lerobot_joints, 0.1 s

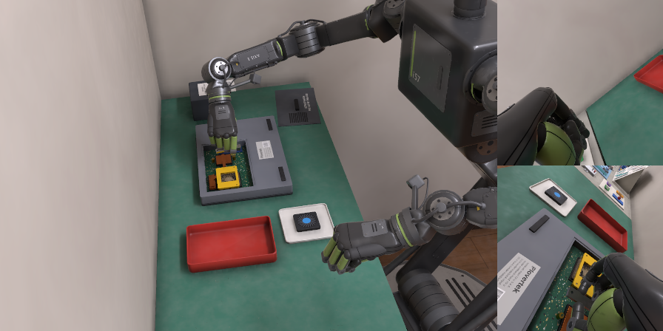R joints 52 47 -51 76 -82 74 114, 512 -251 849, 1 2 -100, 15 99 2, 4, tips 17 30 106, 19 55 107, 7 45 63, -10 43 56, -22 42 51. L joints 35 98 -53 127 33 -18 58, 448 340 977, 40 -12 -91, -88 25 -42, 0, tips 22 -44 81, 17 -48 125, 6 -44 74, -10 -40 66, -22 -39 60. Torso joints 416. Base. Camera 727 1036 1769, -16 -79 -60, -96 25 -8
{"right_j1.pos": 51.6, "right_j2.pos": 47.2, "right_j3.pos": -51.0, "right_j4.pos": 75.7, "right_j5.pos": -81.7, "right_j6.pos": 74.2, "right_j7.pos": 113.5, "right_grip.pos": 4, "right_thumb_x.pos": 17.5, "right_thumb_y.pos": 30.5, "right_thumb_z.pos": 105.6, "right_index_x.pos": 19.1, "right_index_y.pos": 55.0, "right_index_z.pos": 107.4, "right_middle_x.pos": 6.8, "right_middle_y.pos": 44.5, "right_middle_z.pos": 63.1, "right_ring_x.pos": -10.4, "right_ring_y.pos": 43.1, "right_ring_z.pos": 55.8, "right_little_x.pos": -21.9, "right_little_y.pos": 41.7, "right_little_z.pos": 51.1, "left_j1.pos": 34.8, "left_j2.pos": 97.6, "left_j3.pos": -52.6, "left_j4.pos": 126.7, "left_j5.pos": 33.0, "left_j6.pos": -18.1, "left_j7.pos": 58.4, "left_grip.pos": 0, "left_thumb_x.pos": 21.5, "left_thumb_y.pos": -44.2, "left_thumb_z.pos": 80.7, "left_index_x.pos": 17.5, "left_index_y.pos": -47.7, "left_index_z.pos": 124.5, "left_middle_x.pos": 5.8, "left_middle_y.pos": -43.7, "left_middle_z.pos": 74.1, "left_ring_x.pos": -9.9, "left_ring_y.pos": -40.0, "left_ring_z.pos": 66.2, "left_little_x.pos": -22.4, "left_little_y.pos": -39.0, "left_little_z.pos": 59.7, "t1.pos": 416.3, "forward.pos": 0.0, "left.pos": 0.0, "turn_left.pos": 0.0}

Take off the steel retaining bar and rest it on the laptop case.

{"right_j1.pos": 48.7, "right_j2.pos": 48.9, "right_j3.pos": -52.2, "right_j4.pos": 87.2, "right_j5.pos": -84.9, "right_j6.pos": 69.3, "right_j7.pos": 123.5, "right_grip.pos": 1, "right_thumb_x.pos": 17.2, "right_thumb_y.pos": 31.8, "right_thumb_z.pos": 104.6, "right_index_x.pos": 19.7, "right_index_y.pos": 50.7, "right_index_z.pos": 105.0, "right_middle_x.pos": 6.8, "right_middle_y.pos": 44.6, "right_middle_z.pos": 63.0, "right_ring_x.pos": -10.1, "right_ring_y.pos": 42.6, "right_ring_z.pos": 55.9, "right_little_x.pos": -21.2, "right_little_y.pos": 40.9, "right_little_z.pos": 51.7, "left_j1.pos": 34.8, "left_j2.pos": 97.6, "left_j3.pos": -52.6, "left_j4.pos": 126.6, "left_j5.pos": 33.1, "left_j6.pos": -18.0, "left_j7.pos": 58.3, "left_grip.pos": 0, "left_thumb_x.pos": 21.9, "left_thumb_y.pos": -45.1, "left_thumb_z.pos": 80.3, "left_index_x.pos": 17.5, "left_index_y.pos": -47.5, "left_index_z.pos": 124.7, "left_middle_x.pos": 5.8, "left_middle_y.pos": -43.7, "left_middle_z.pos": 74.0, "left_ring_x.pos": -9.7, "left_ring_y.pos": -40.2, "left_ring_z.pos": 66.5, "left_little_x.pos": -22.1, "left_little_y.pos": -38.5, "left_little_z.pos": 60.2, "t1.pos": 416.3, "forward.pos": -0.1, "left.pos": -0.1, "turn_left.pos": 0.0}
